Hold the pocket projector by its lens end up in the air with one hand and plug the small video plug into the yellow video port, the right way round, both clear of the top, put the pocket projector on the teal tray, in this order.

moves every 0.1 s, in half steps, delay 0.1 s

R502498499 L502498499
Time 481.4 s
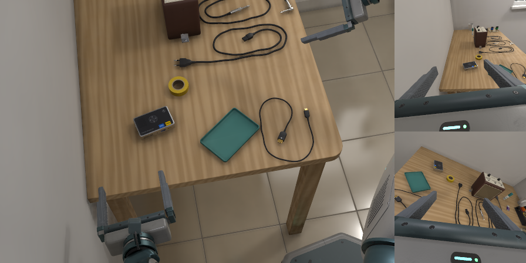C561 R555791499413550504488472595128e664803445 L450780374480537591597493524128e508804259

R502502499 L502502499
R502512499e498514501 L502514499e498514501
R502528499e498532501 L502530499e500532500
R502546499e500548500 L503548497e500548500
R500562497e499558496 L500562497e504558499
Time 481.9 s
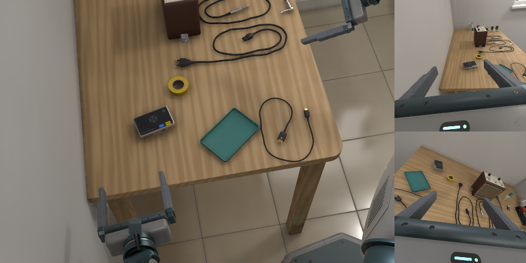C561 R555793499414550504487472595128e664805445 L450782374480537591597493524128e508805259

R500564497e499560496 L500564497e504560499
R502562496e499560496 L500562497e503560500
R503560497e499560498 L503560497e503560500
R502558499e500560500 L503558497e501560502
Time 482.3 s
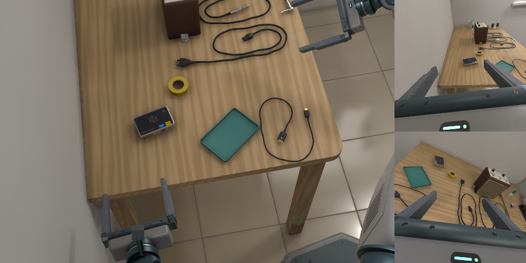C561 R555803499414550504488472595128e664814445 L450792374480537591597493524128e509814259

R502556499e498558501 L502556499e498558501
R502556499e498558501 L502556499e498558501
R502554499e498558501 L502554499e498558501
R502554499e498558501 L500556497e498558501
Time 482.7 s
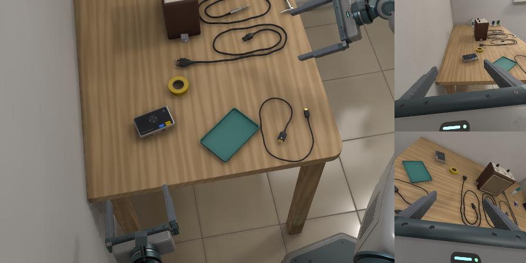C561 R555812499414550504488472595128e664823444 L450801374480537591597493524128e509823259

R500554497e500558503 L500554497e498558501
R500548497e500556506 L500548497e496556501
R500536497e499546508 L502536499e491546502
R502520499e499530508 Le493530501
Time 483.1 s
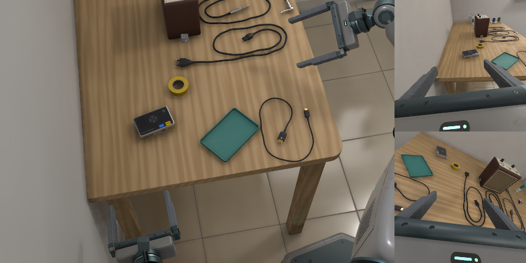C561 R555821499413550504488472595128e664832445 L450810374480537591597493524128e509832259

hold
hold
hold
L538488525497502500460
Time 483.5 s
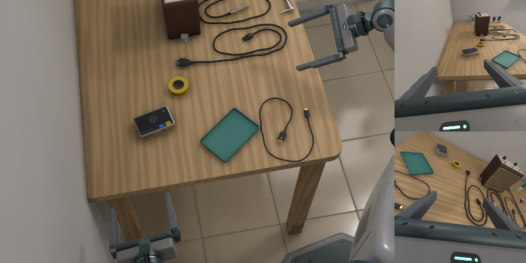C561 R555824499414550503488472595128e664836446 L450813374480537591597493524128e508836259

L575478551493502501460
L609468575490504501460
L621466586487504501460
L626470589487504501467
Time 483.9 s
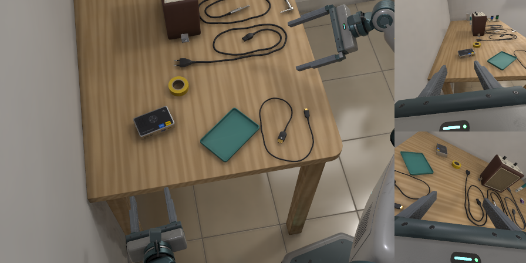C561 R555824499414550504488472595128e664836446 L461810382481540590597494523058e506837267

L628476587487504501500
L629484586487506501500e498514625
L629490586489506499500e506512631
L631496588489506499500
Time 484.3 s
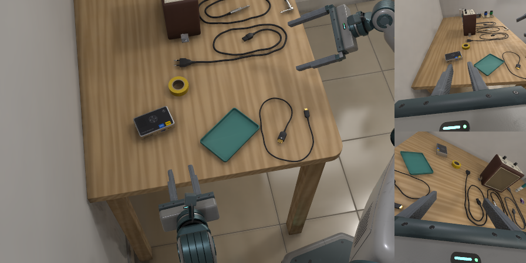C561 R555824499414550504488472595128e664836446 L478807394483546587598496521040e504839281

L631502588487506501500
L631508588487506501500
L629514586487506501500
L629522586487506501500
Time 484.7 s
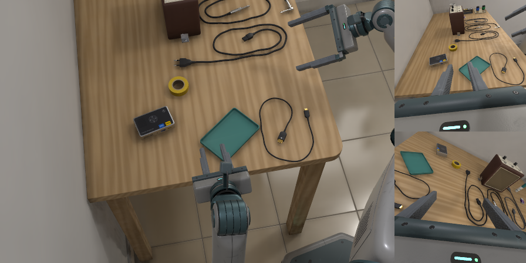C561 R555824499414550504488472595128e664836446 L500807411485552584598498518040e508841306

L629528583487506501500
L628534582489506499500
L628538582489506499500e540492588
L625546582489506499500e521482578
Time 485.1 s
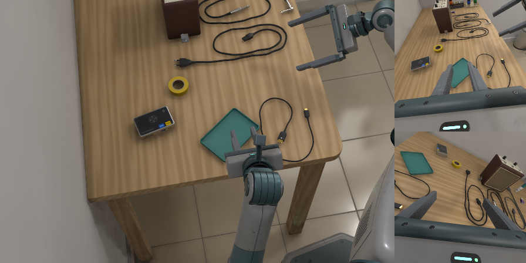C561 R555824499414550504488472595128e664836446 L520812424488558581599499516040e517841323

L624550580489506499500e474454571
L623558579489506499500e445432570
L621562577489506499500e434416577
L616570574489506499500e448416583
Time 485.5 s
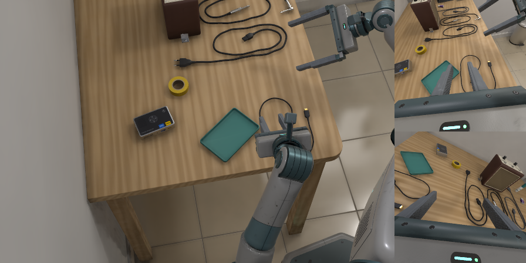C561 R555824499414550504488472595128e664836446 L537819436490562578599500514040e514836331

L614574572489506499500e473424588
L614578572487506498500e499436589
L608574568490506498500e519448585
L581556549493506498500e522466561
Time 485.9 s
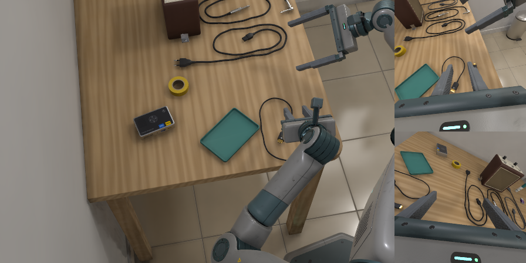C561 R555824499414550504488472595128e664836446 L555830448491567574599501511040e509824344

L547532526496504498500
hold
hold
hold
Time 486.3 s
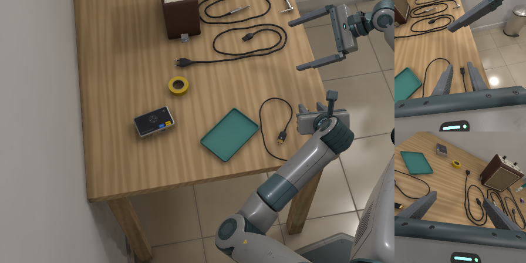C561 R555824499414550504488472595128e664835445 L565837455493569572600501509040e511820352

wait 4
L502496496
hold
hold
hold
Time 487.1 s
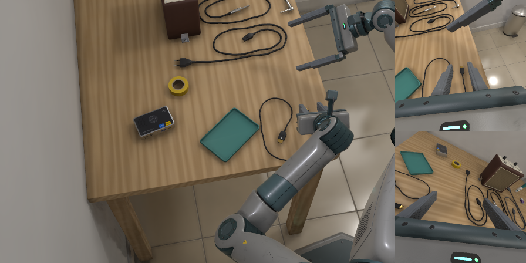C561 R555824499414550503488472595128e664835445 L565837455493569572600500509040e511820352

L502524509e491490505
L500550518e482478510
L500566521e477470513
L500566518e475464514
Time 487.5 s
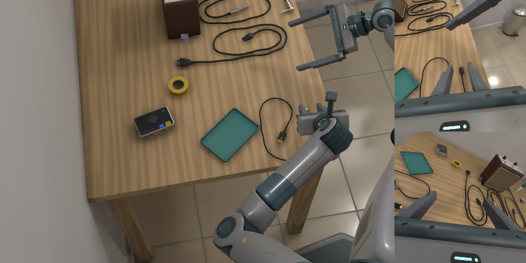C561 R555824499414550504488472595128e664836446 L565842457493569572600500509040e510819352

L501556510e477466513
L500542503e481470512
L500526500e485478508
L500514497
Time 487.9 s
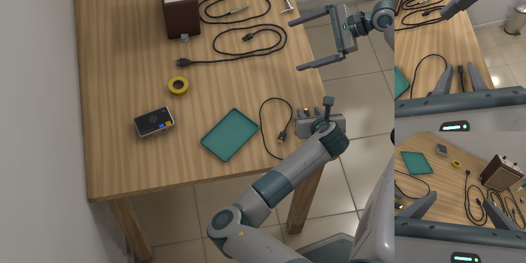C561 R555824499414550504488472595128e664836446 L565850459493569572600500509040e507814354

hold
hold
hold
L500500497500500500460
L500502497
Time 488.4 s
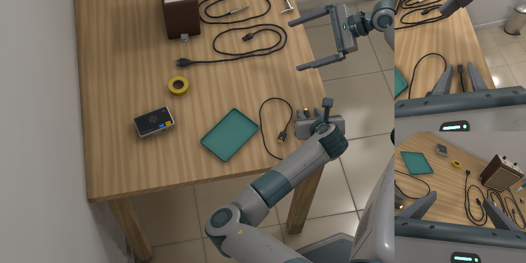C561 R555824499414550504488472595128e664836445 L565851459493569572600500509040e505813355

hold
hold
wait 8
R488494492500500497472 L502466499
R471488485502500493500 L497430497
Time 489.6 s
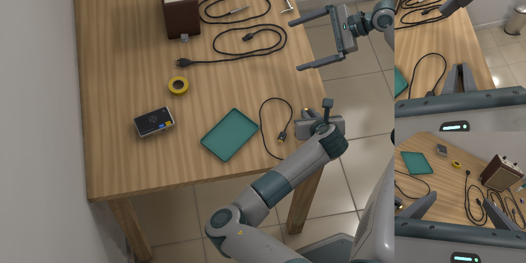C561 R555824499414550504488472595128e664836445 L565851458493569572600500509014e505813354

R432478472501498483500 L483400493500496494500e474456515
R399470458500498476500 L463396485504492486500
R373466447500498470500 L429406474507486475500
R363466442502498466500e382440644 L400420465512480465500
